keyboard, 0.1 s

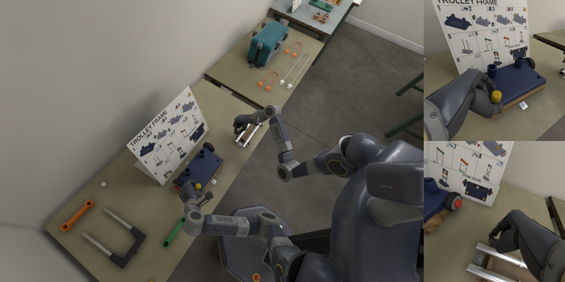R 234 948 604, -19 93 -31, -81 3 59, 0, tips 14 38 123, 19 49 125, 7 44 68, -10 41 61, -22 40 55. L 28 936 282, 42 79 45, 72 1 -69, 23, tips 15 -20 124, 15 -73 125, 7 -44 70, -10 -40 61, -22 -40 56. Base. Camera 1016, 9 87 49, 99 -10 0

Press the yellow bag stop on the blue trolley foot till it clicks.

L> r4 little 0 0 2
